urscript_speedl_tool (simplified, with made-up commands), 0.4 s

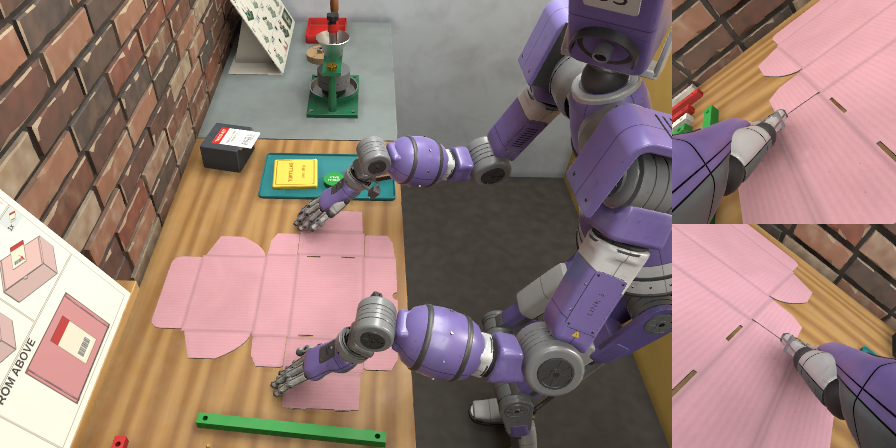R -2 967 1013, 14 99 -1, -99 14 4, 28, tips 55 104 74, 26 140 101, 5 153 102, -18 145 97. L -20 968 586, 14 99 0, 99 -14 -4, 28, tips 55 -104 75, 26 -141 101, 4 -154 102, -18 -145 97. Base. Camera 1752, -1 69 73, 100 1 0

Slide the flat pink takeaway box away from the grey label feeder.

right: speedl(in_tool([-0.001, -0.001, 0.004, 0.01, 0.00, 0.00]), a=5)
right: rq_move(181)
right: set_thumb([0.000, 0.000, 0.000])
right: set_index([0.000, 0.000, 0.000])
right: set_middle([0.000, 0.000, 0.000])
right: set_ring([0.000, 0.000, 0.000])
left: speedl(in_tool([0.001, 0.002, 0.003, 0.00, 0.00, 0.00]), a=5)
left: rq_move(180)
left: set_thumb([0.000, 0.000, 0.000])
left: set_index([0.000, 0.000, 0.000])
left: set_middle([-0.001, -0.002, -0.004])
left: set_ring([0.000, 0.000, 0.000])
set_base([0.000, 0.000, 0.000])
